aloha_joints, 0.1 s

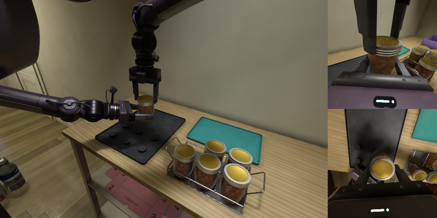R joints 49 96 -69 132 -72 -10 155, 285 -368 211, -1 0 -100, -51 -86 0, 70. L joints 32 -8 -100 64 9 5 37, 286 -374 148, 12 -98 -18, -99 -12 0, 69. Torso joints 929. Base. Camera -285 -307 476, 85 -20 -48, -22 -98 3
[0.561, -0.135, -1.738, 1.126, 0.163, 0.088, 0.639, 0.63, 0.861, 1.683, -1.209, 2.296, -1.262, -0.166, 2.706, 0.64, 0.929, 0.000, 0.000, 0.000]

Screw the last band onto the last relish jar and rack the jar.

[0.559, -0.132, -1.738, 1.127, 0.169, 0.093, 0.638, 0.84, 0.862, 1.684, -1.207, 2.296, -1.267, -0.164, 2.707, 0.58, 0.929, 0.000, 0.000, 0.000]
